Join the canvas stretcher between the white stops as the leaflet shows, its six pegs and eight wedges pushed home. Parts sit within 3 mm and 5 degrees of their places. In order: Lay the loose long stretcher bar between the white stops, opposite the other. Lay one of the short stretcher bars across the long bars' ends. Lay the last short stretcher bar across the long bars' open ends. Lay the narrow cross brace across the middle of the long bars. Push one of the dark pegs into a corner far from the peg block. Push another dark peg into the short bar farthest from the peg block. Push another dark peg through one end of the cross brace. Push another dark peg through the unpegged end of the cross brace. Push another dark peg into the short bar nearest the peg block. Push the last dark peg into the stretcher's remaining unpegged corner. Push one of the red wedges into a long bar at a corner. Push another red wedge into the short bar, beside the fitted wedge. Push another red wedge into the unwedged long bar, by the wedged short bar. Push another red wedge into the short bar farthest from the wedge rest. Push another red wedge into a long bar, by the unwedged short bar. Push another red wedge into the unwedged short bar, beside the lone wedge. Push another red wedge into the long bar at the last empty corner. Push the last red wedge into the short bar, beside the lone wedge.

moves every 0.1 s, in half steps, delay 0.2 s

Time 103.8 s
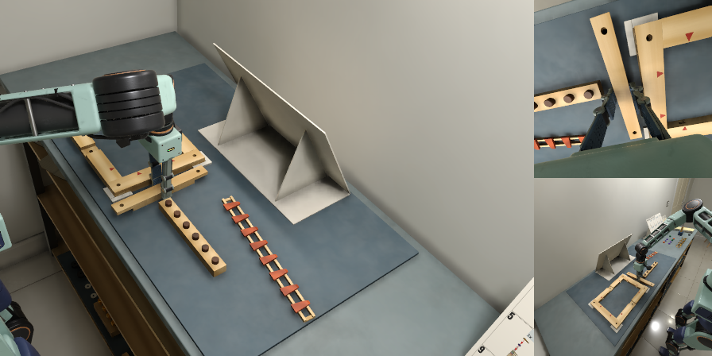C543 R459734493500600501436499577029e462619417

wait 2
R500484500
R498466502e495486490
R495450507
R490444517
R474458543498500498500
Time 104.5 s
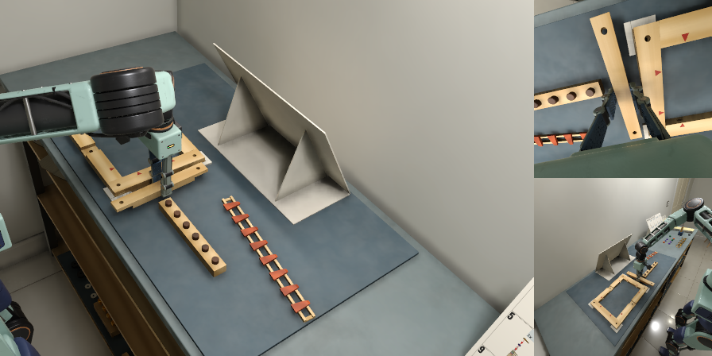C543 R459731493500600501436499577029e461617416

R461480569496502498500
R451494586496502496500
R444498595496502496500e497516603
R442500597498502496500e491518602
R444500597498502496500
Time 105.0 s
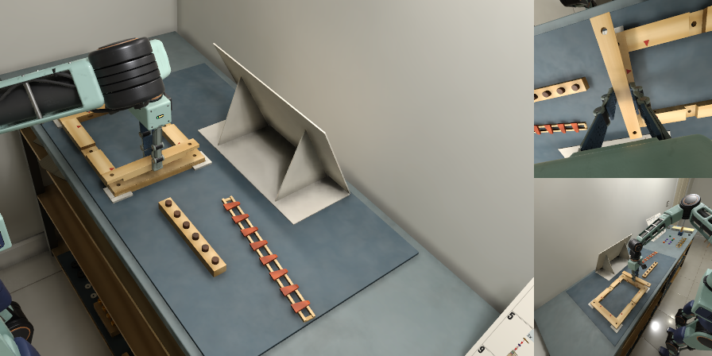C543 R451722507502600498437502578029e460613430

R445500590498502496500
R449502586498502498500
R459510571500502498500
R469520552500502498500
R483526528
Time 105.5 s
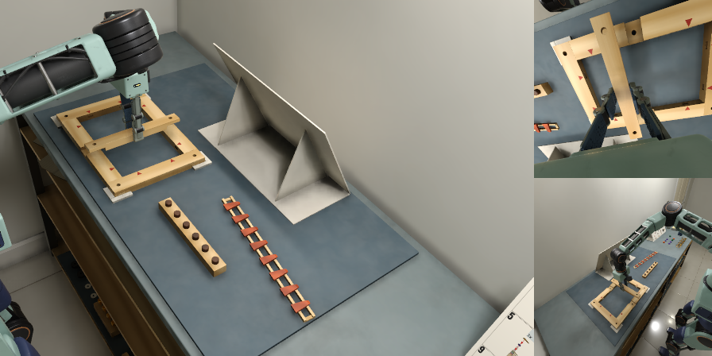C543 R435722532504600494439507579029e454618458

R493526511
R498516502
hold
hold
hold
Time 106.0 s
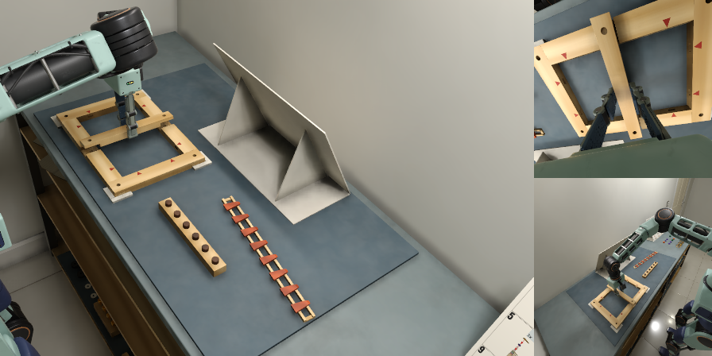C543 R430728540505600494440508579029e451622467

R502504500
R500508500
R500510500
R500510500
R500510500
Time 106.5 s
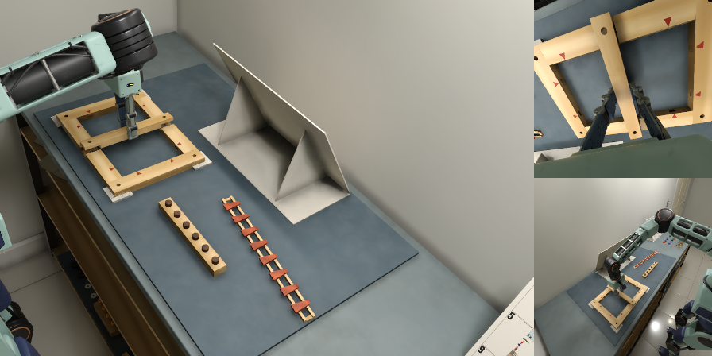C543 R430729540505600494439508579029e451623467

R500508500
R500508500
R498506500
R498502502
R498502502
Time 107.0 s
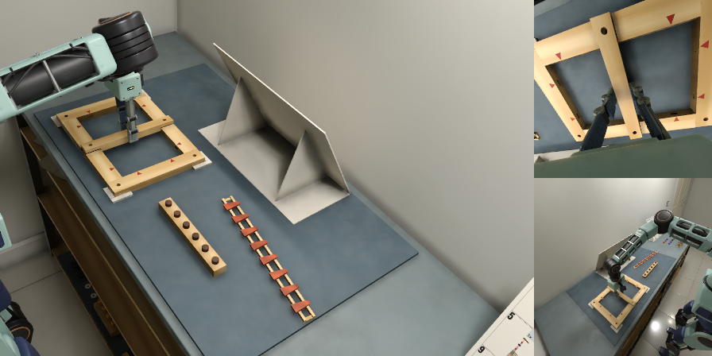C543 R431732540505600494440508579029e451624468

R498504500504500502500
R500506500506500503500
R502506498507500505500
R502508498507500505500e514512480
R500508500507500505500e514514480
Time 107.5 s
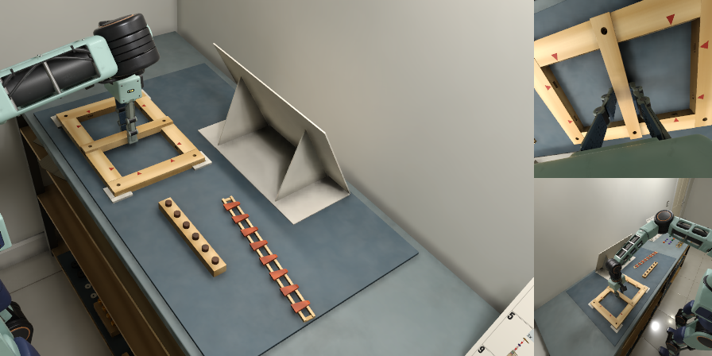C543 R430733540503600497439505579029e452625467

R500506500504500504500
hold
hold
R500502500500500500513
hold
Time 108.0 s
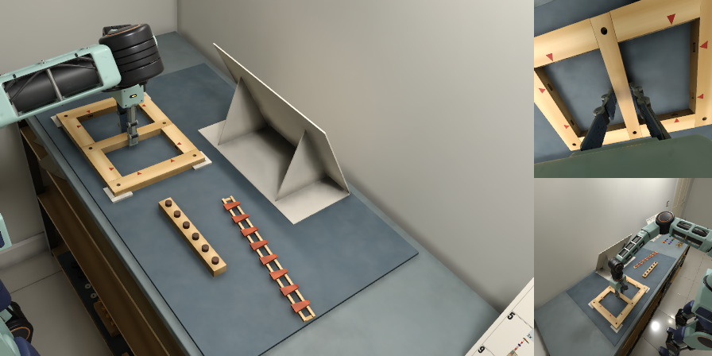C543 R430734540500600501439500579029e454627463

hold
hold
hold
hold
R500484500500500500496
R502466498
